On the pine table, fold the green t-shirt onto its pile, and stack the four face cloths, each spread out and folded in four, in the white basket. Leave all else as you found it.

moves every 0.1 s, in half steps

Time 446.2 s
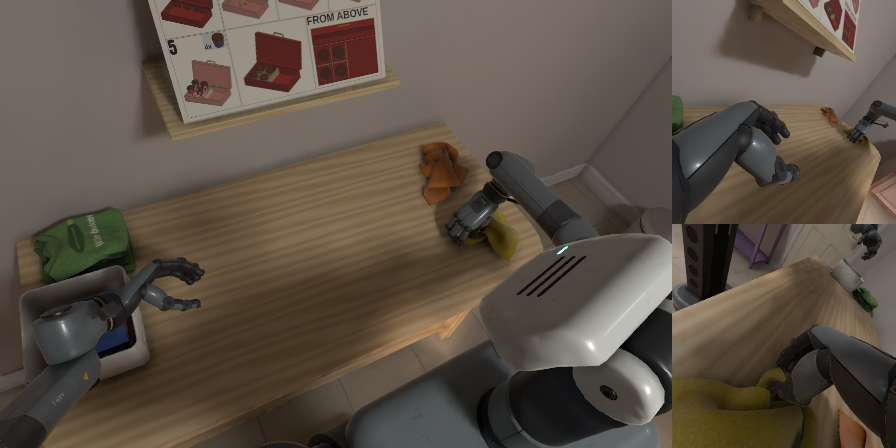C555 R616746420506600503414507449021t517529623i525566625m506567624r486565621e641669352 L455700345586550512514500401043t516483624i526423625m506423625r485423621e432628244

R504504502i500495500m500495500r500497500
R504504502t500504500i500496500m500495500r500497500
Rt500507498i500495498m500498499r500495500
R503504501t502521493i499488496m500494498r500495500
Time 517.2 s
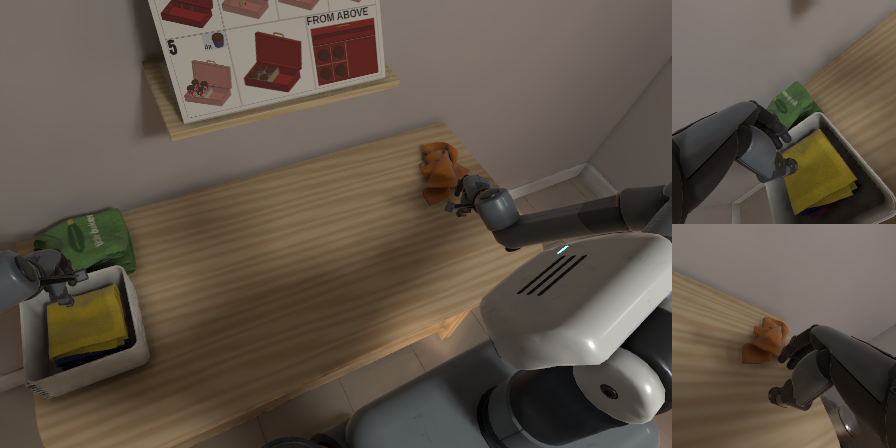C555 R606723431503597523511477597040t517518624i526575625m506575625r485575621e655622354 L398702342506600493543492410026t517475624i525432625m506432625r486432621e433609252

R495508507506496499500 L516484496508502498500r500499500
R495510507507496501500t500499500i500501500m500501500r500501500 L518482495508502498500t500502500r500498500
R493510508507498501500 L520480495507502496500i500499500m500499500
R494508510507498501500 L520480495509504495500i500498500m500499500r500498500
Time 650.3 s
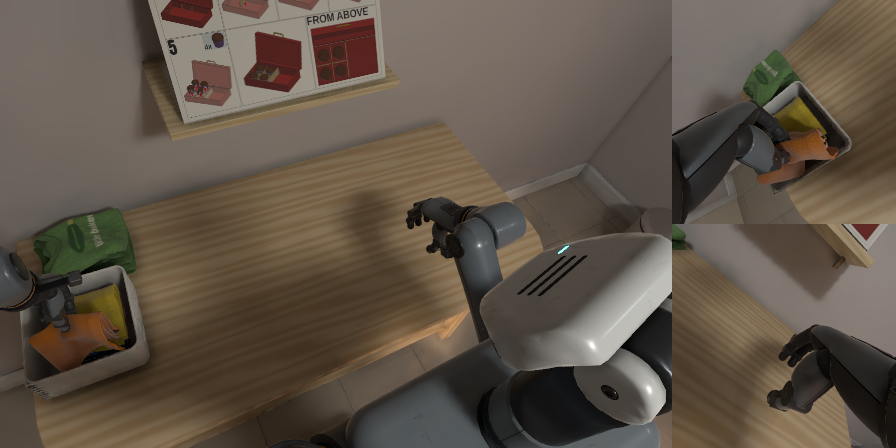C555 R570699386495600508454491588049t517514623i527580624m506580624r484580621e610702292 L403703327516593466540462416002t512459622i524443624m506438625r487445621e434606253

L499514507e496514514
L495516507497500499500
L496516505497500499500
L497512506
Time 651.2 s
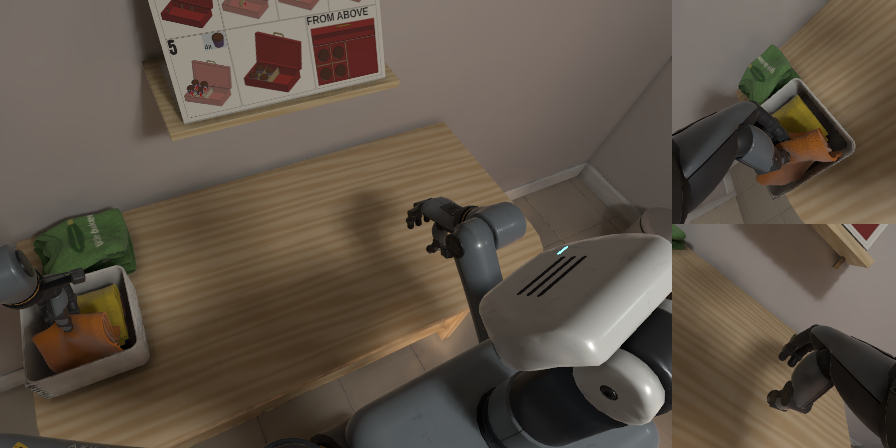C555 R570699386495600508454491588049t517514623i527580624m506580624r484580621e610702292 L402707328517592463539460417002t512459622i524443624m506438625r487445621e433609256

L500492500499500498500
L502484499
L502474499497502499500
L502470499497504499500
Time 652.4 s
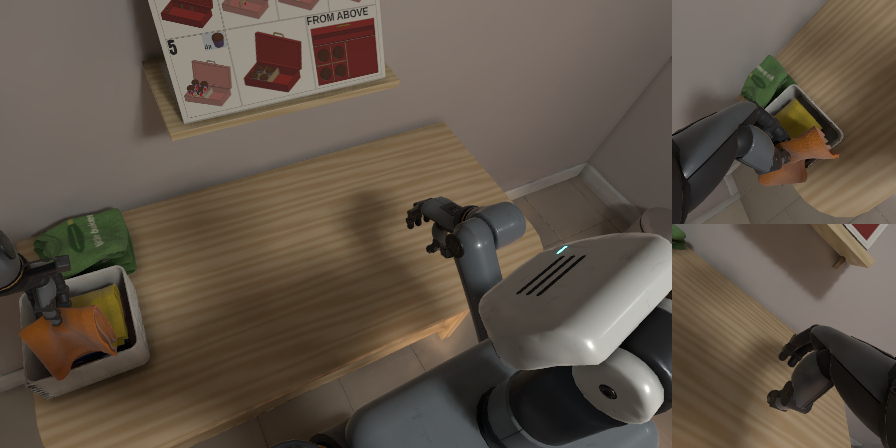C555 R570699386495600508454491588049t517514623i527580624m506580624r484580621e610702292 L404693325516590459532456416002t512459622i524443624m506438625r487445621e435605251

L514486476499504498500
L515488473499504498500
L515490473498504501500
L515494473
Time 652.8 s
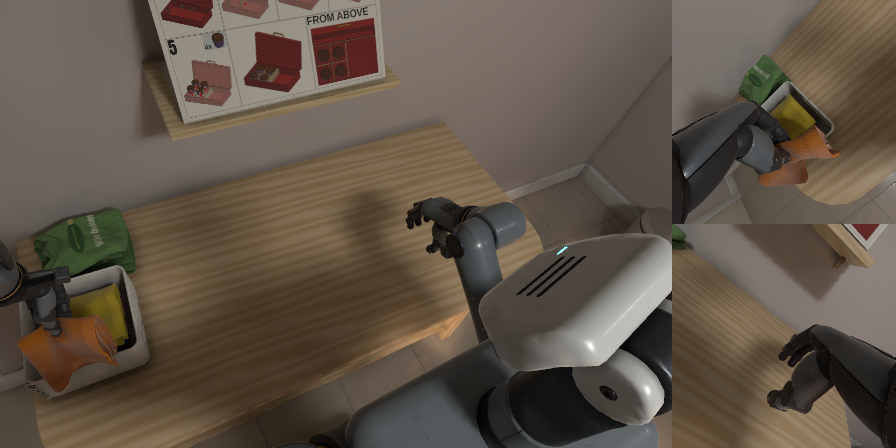C555 R570699386495600508454491588049t517514623i527580624m506580624r484580621e610702292 L407690319514590458529456415002t512459622i524443624m506438625r487446621e436604244

L516498471
L516500468
L518502467
L519504464
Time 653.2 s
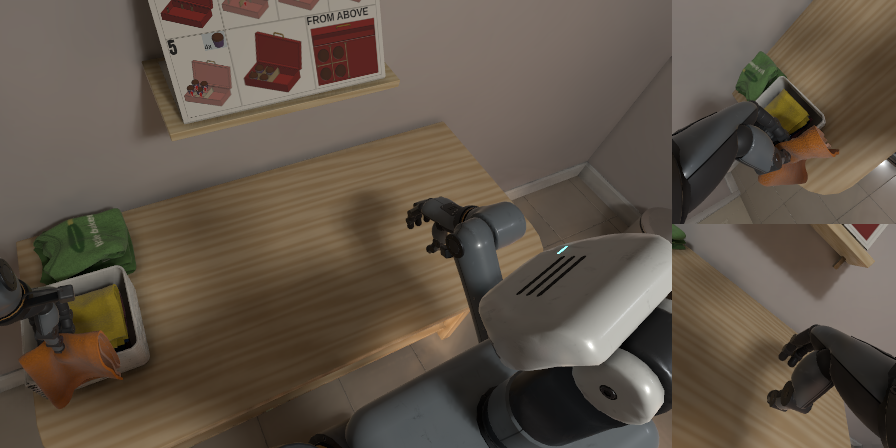C555 R570699386495600508454491588049t517514623i527580624m506580624r484580621e610702292 L410691313514590458529456415002t512459622i524443624m506438625r487446621e437604237

L517506465
L517506470
L513508479
L507510484
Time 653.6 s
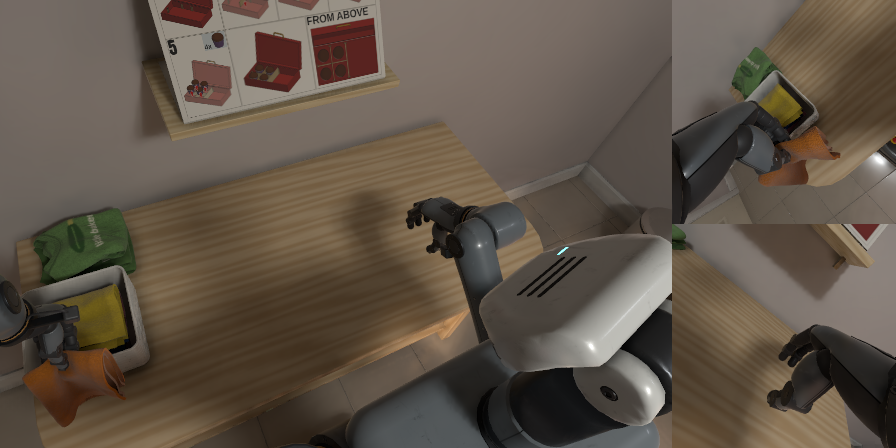C555 R570699386495600508454491588049t517514623i527580624m506580624r484580621e610702292 L414692307514590458529456415002t512459622i524443624m506438625r487446621e439605230

L503514494
L501518497
L499524503
L499528503
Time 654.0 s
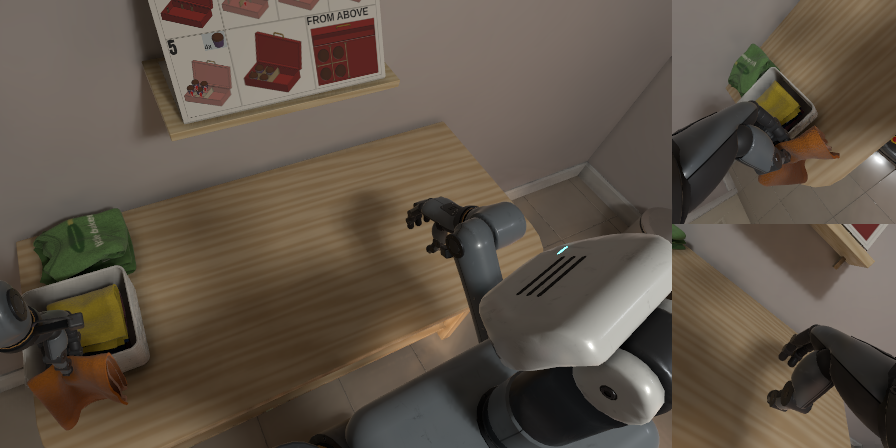C555 R570699386495600508454491588049t517514623i527580624m506580624r484580621e610702292 L414697306515590458529455415002t512459622i524443624m506438625r487446621e439605230

L499526503
L499520503
L497512506
L494506510
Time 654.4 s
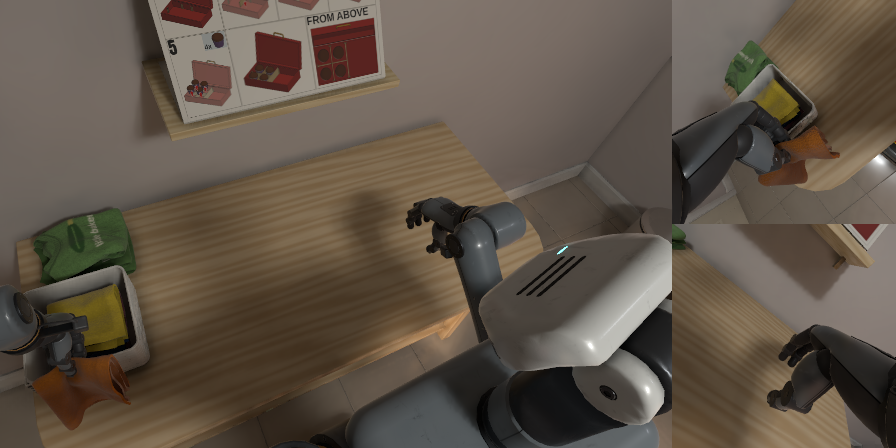C555 R570699386495600508454491588049t517514623i527580624m506580624r484580621e610702292 L413701307515589458529455415002t512459622i524443624m506438625r487446621e438606233

L492504518503498501500
L489502525
L486502528503498501500
L483502530503496501500
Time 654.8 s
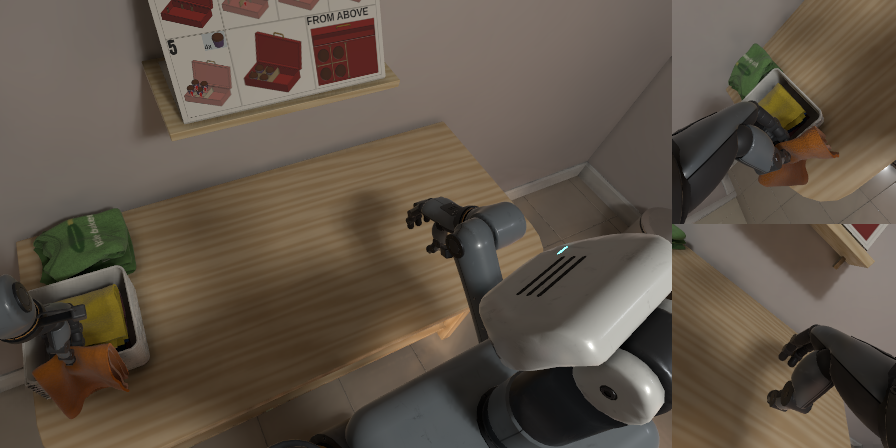C555 R570699386495600508454491588049t517514623i527580624m506580624r484580621e610702292 L411701313515590460531457415002t512459622i524443624m506438625r487446621e436606238

L483502530503496501500
L484502532504496502500
L483502530504496502500
L484502529503496501500
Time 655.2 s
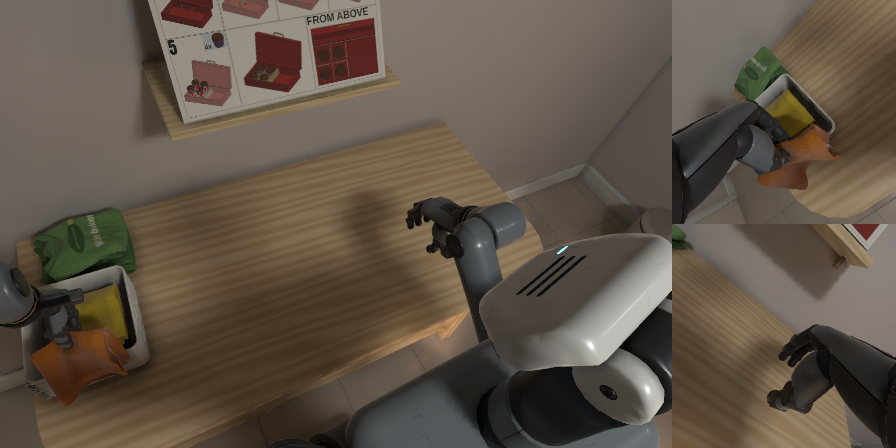C555 R570699386495600508454491588049t517514623i527580624m506580624r484580621e610702292 L407702320516591463534459415002t512459622i524443624m506438625r487446621e435607244

L487504526501496502500
L488506523501496502500
L488506523503496501500
L488506523503496501500
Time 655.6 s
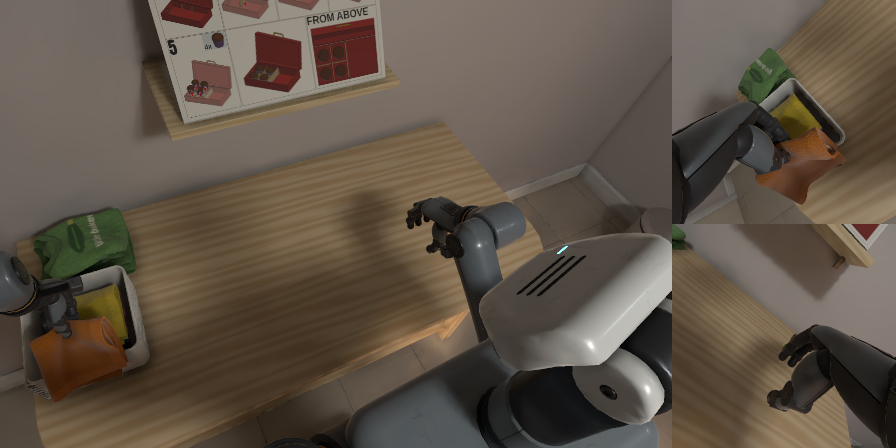C555 R570699386495600508454491588049t517514623i527580624m506580624r484580621e610702292 L404703325516592464537461416002t512459622i524443624m506438625r487445621e434608249

L488504523504496502500
L489506522504496502500
L489506520501496502500
L489506522501496502500
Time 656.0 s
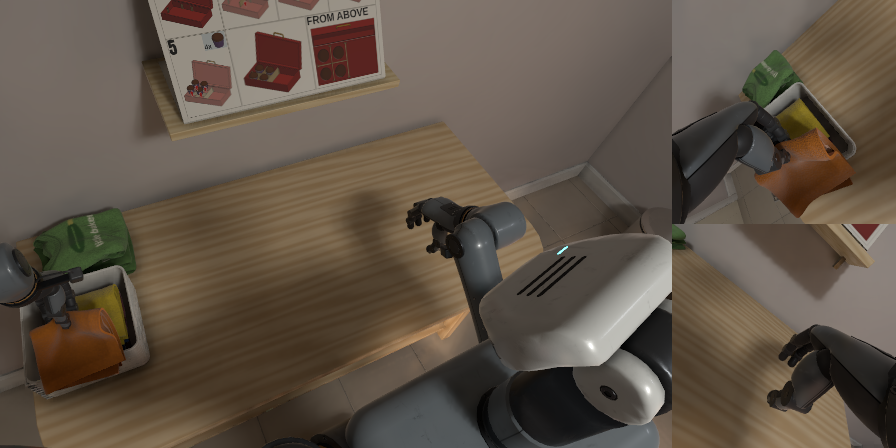C555 R570699386495600508454491588049t517514623i527580624m506580624r484580621e610702292 L401705330516593466540462416002t512459622i524443624m506438625r487445621e433609254

L489508522
L489510520503498501500
L489510520
L489510522503500501500
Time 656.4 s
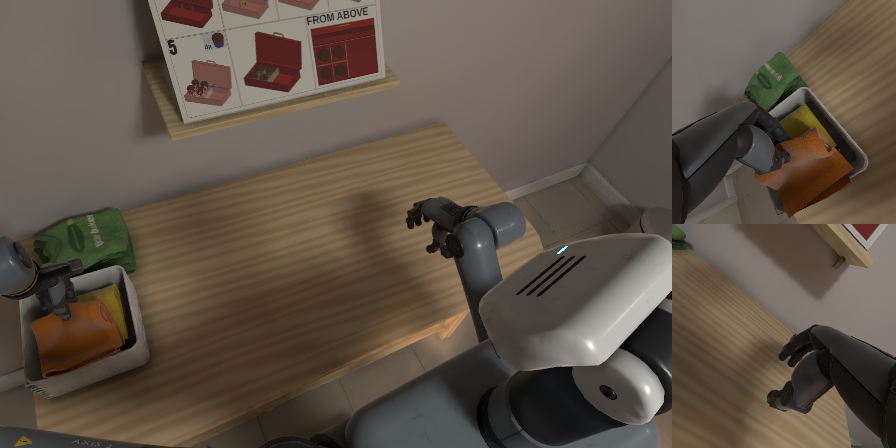C555 R570699386495600508454491588049t517514623i527580624m506580624r484580621e610702292 L399707334516593468541464416002t512459622i524443624m506438625r487445621e433612258

L489512522504500502500
L488512523
L489514520503500501500
L490514519503500501500
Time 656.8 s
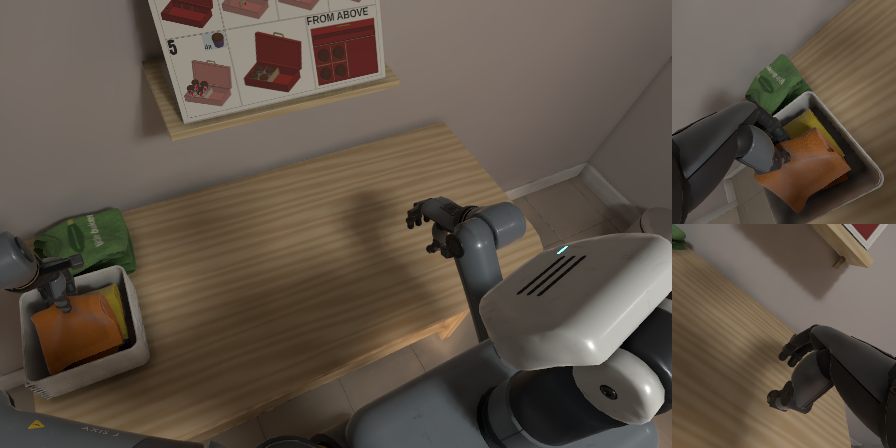C555 R570699386495600508454491588049t517514623i527580624m506580624r484580621e610702292 L396710339515594470541466415002t512459622i524443624m506438625r487445621e433615263

L493510516
L493506513501500502500
L497504506
hold
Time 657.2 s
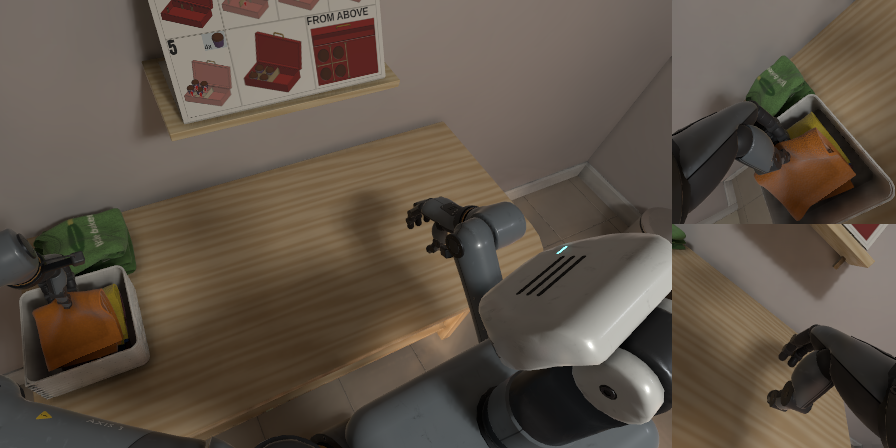C555 R570699386495600508454491588049t517514623i527580624m506580624r484580621e610702292 L395711341515594470541467415002t512459622i524443624m506438625r487445621e433617266

hold
hold
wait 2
L499502503503500501500
L498504505
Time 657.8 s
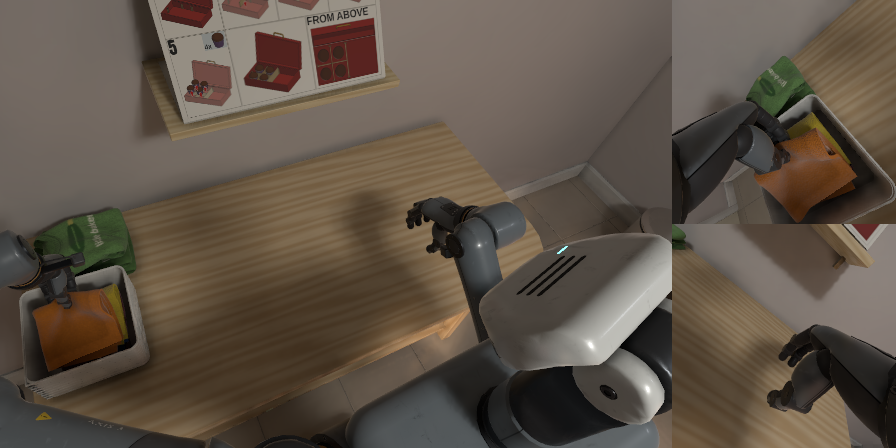C555 R570699386495600508454491588049t517514623i527580624m506580624r484580621e610702292 L395712342514595471541468415002t512459622i524443624m506438625r487445621e433617265

L498508508503500501500
L497510511504500502500
L497512511506500503500
L498512513506500503500
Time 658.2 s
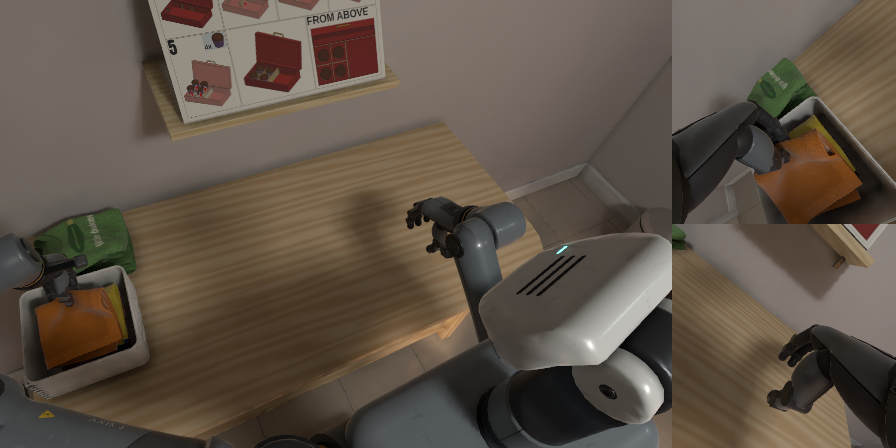C555 R570699386495600508454491588049t517514623i527580624m506580624r484580621e610702292 L394714344513596474542471414002t512459622i524443624m506437625r487445621e433619266

L499512510506500503500
L499512507
L499512503505500502500
L499514503506500503500
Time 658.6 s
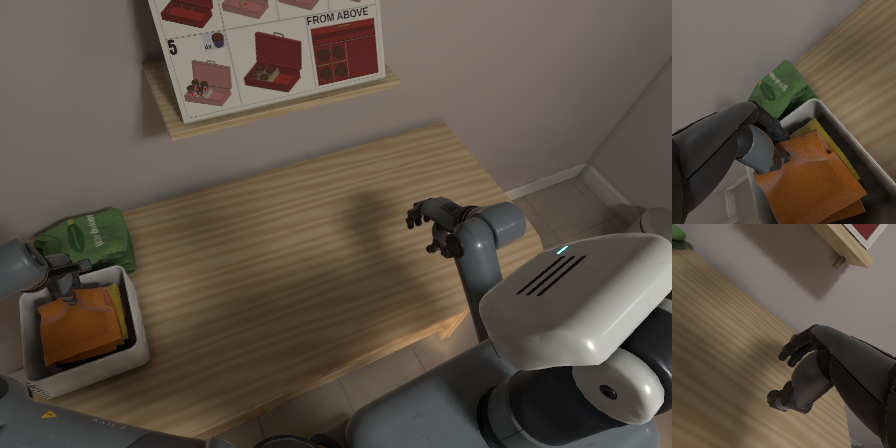C555 R570699386495600508454491588049t517514623i527580624m506580624r484580621e610702292 L394717345511597478542475413002t512459622i524442624m506437625r487445621e433621267

L500516500506500503500
L501516502506500503500
L501516502506500503500
L501516502506500503500i498520491
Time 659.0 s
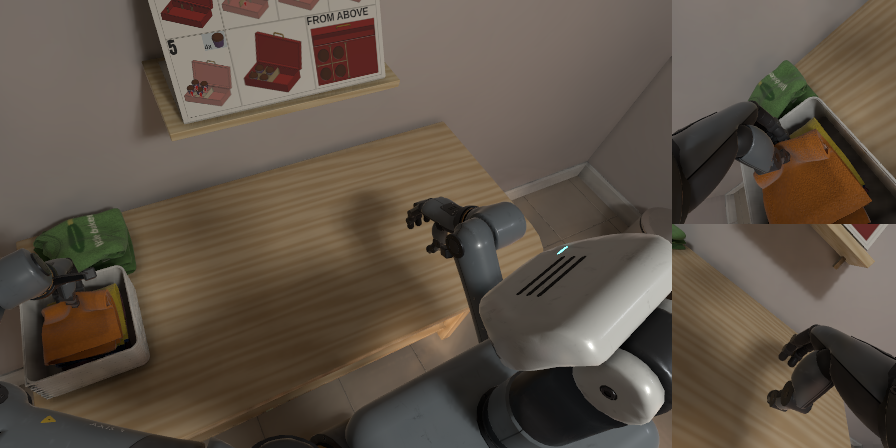C555 R570699386495600508454491588049t517514623i527580624m506580624r484580621e610702292 L394721346509598482542480412002t512459622i524442624m506437625r487445621e432623266

L501514502506500503500
L500514500
L500512500504500502500
L501508502
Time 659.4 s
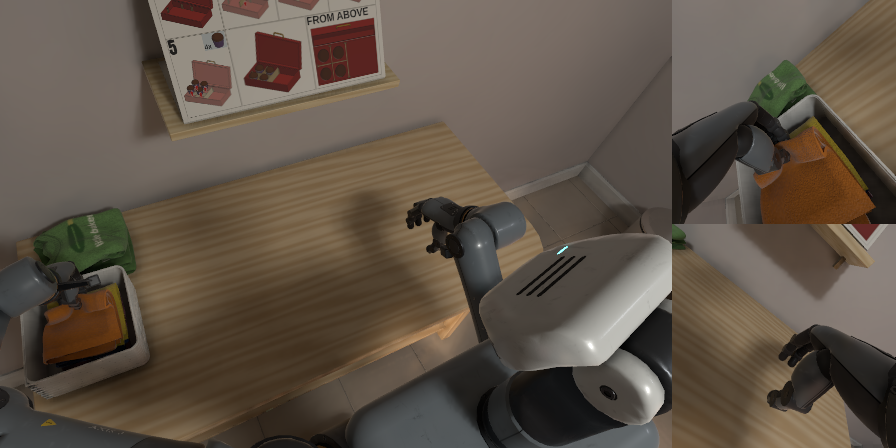C555 R570699386495600508454491588049t517514623i527580624m506580624r484580621e610702292 L394723346507599486543484411002t512459622i524442624m506437625r487445621e432624265

L500504500503500501500
L500502500
hold
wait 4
L499498503497500499500
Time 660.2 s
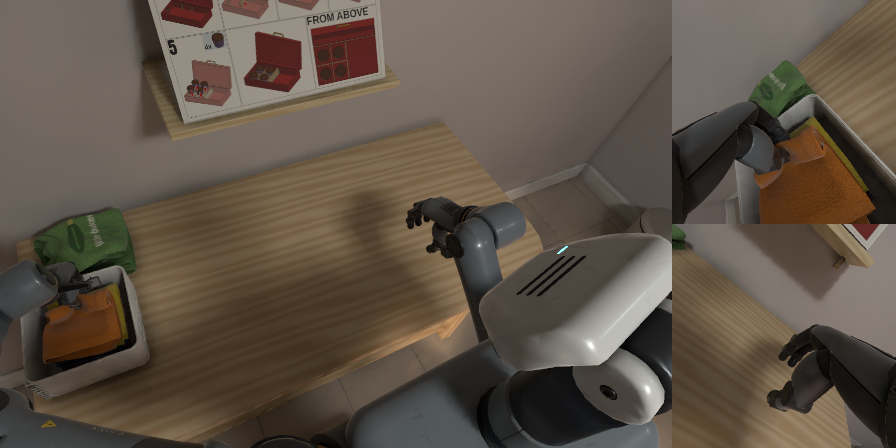C555 R570699386495600508454491588049t517514623i527580624m506580624r484580621e610702292 L394724346507599486543485411002t512458622i524442624m506437625r487445621e432625265

L498496505494500497500
L499496510491500496500
L497496511488500495500
L495496512488500495500
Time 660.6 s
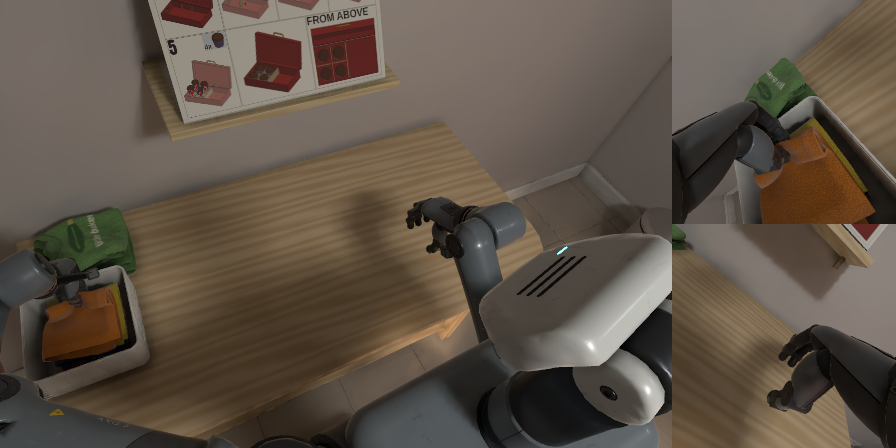C555 R570699386495600508454491588049t517514623i527580624m506580624r484580621e610702292 L394723348510597480542478412002t512459622i524442624m506437625r487445621e433626269

L495496512490500494500
L498496508494500497500
L498496505495500498500t509470485i498519492m500513495
Lt508477490i499515494m500511496
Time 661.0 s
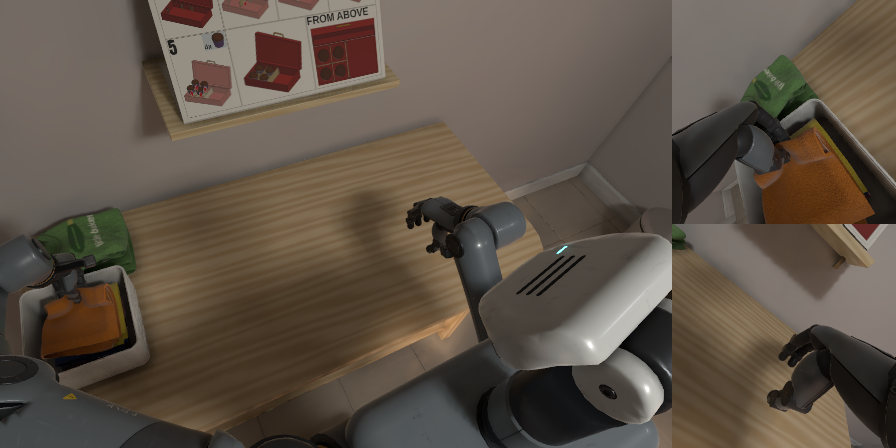C555 R570699386495600508454491588049t517514623i527580624m506580624r484580621e610702292 L393722349513596474541471414002t512459622i524443624m506437625r487446621e434627274

L500498500t507481492i499512495m500510496
Lt506486495i499509497m500508497r500500499
L501498497t505498499i500503499m500505498r500497500
Lt505509501i500495500m500500499r499492500
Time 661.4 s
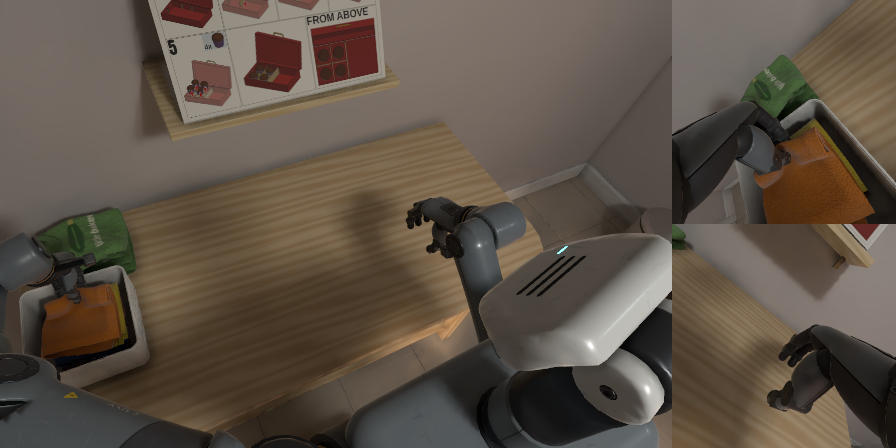C555 R570699386495600508454491588049t517514623i527580624m506580624r484580621e610702292 L393722349512596474541471414005t513462623i524442625m506438626r487444621e434627274

L502500496t505506501i500498500m500503499r500495500
Lt504511501i501493500m500497499r499492500
Lt503506501i500497500m500499500r500497500
L502498499t501508500i501494500m500494500r499494500
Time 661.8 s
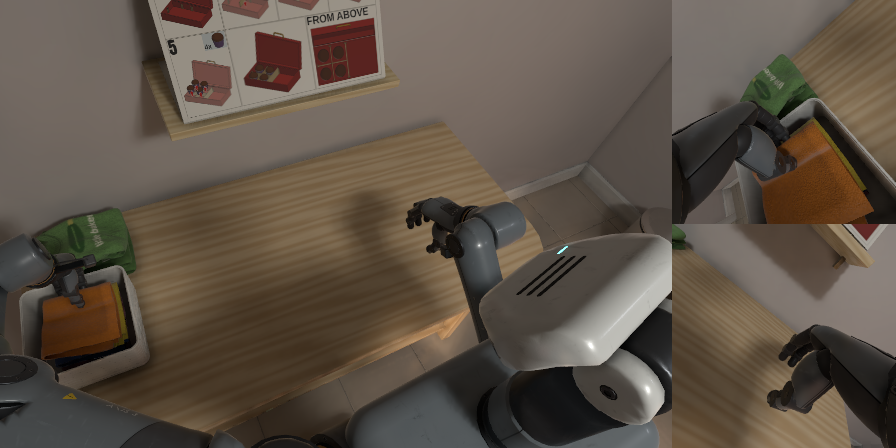C555 R570699386495600508454491588049t517514623i527580624m506580624r484580621e610702292 L393722349512596474541471414019t518472624i525436625m506437625r486436621e434626273

Lt499503500
hold
L500498500t499499500m500499500
L500496500
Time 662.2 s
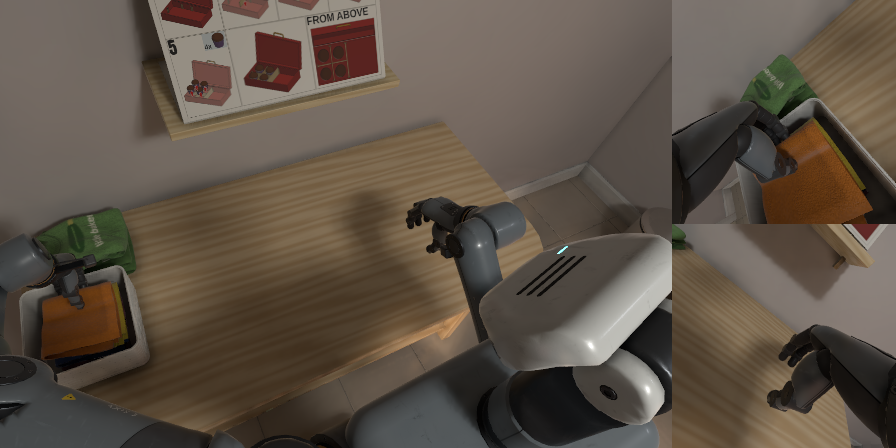C555 R570699386495600508454491588049t517514623i527580624m506580624r484580621e610702292 L393722349512596474541471414024t517474624i525433625m506433625r486433621e434626273

L499492503
L498488504503500501500
L498482504
L498480504504500502500
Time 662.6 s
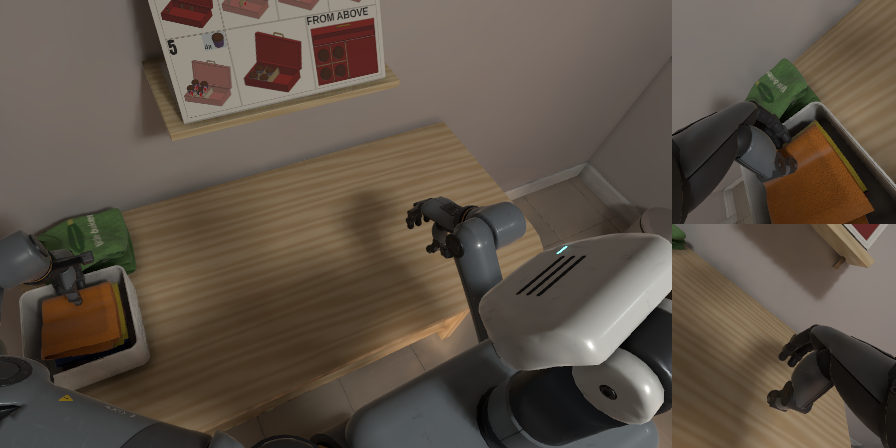C555 R570699386495600508454491588049t517514623i527580624m506580624r484580621e610702292 L393719350512596475542472413024t517473624i525433625m506433625r486433621e433625272

L498478505504500502500
L498478504504500502500
L499478503504500502500
L501476497505500502500
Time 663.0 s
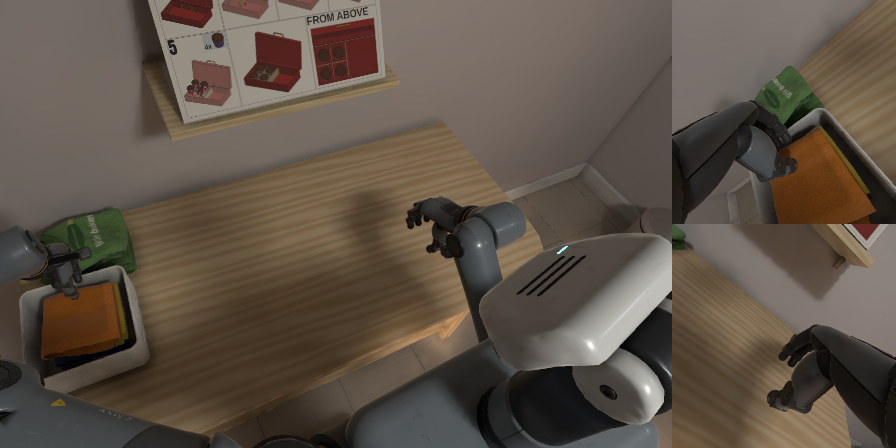C555 R570699386495600508454491588049t517514623i527580624m506580624r484580621e610702292 L393714350510597478542476413024t517473624i525433625m506433625r486433621e433622270

L502474495505500502500
L504472491506500503500
L507470489507500505500
L508468486508500502500
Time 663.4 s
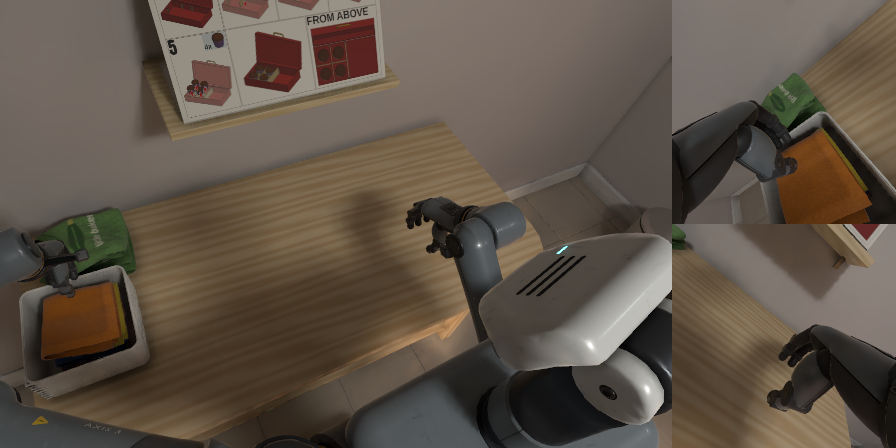C555 R570699386495600508454491588049t517514623i527580624m506580624r484580621e610702292 L394708348507598483543482411024t517473624i525433625m506433625r486433621e433617265

L508468486508500502500
L507472484506500503500
L507474484506500503500
L507480487506500503500
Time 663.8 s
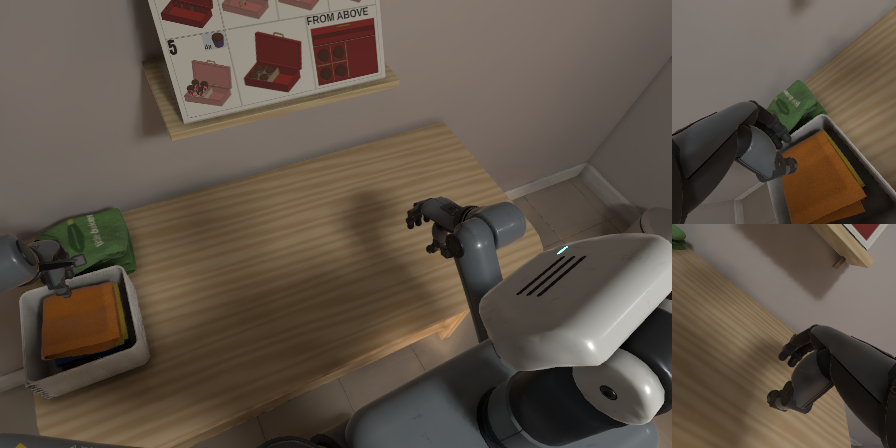C555 R570699386495600508454491588049t517514623i527580624m506580624r484580621e610702292 L395702346505599489543488411024t517473624i525433625m506433625r486433621e433612257

L507484492e503484485
L504492495503500501500e502488495
L500496500
hold
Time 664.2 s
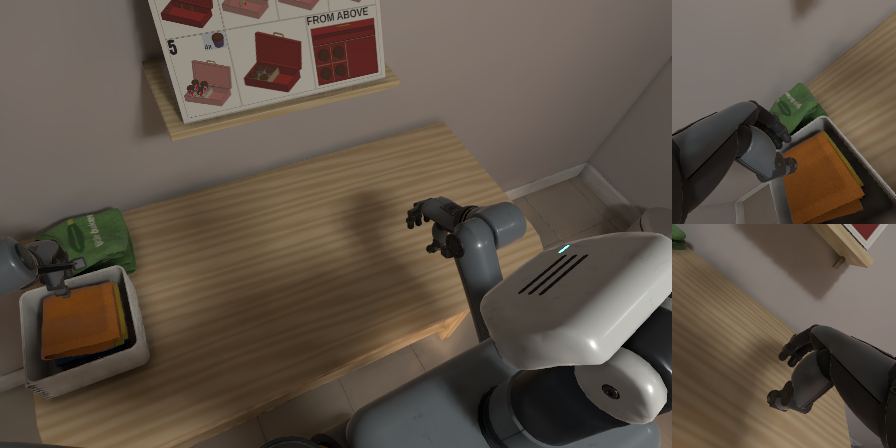C555 R570699386495600508454491588049t517514623i527580624m506580624r484580621e610701292 L395700345504599491543490410024t517473624i525433625m506433625r486433621e433610255

hold
L505494497500502500500t500501500m500499500r500499500
L511488496500506500500t500502500i500499500m500498500r500498500
L515482494500508500500
L518478492500508500500t500502500i500498500m500498500r500498500
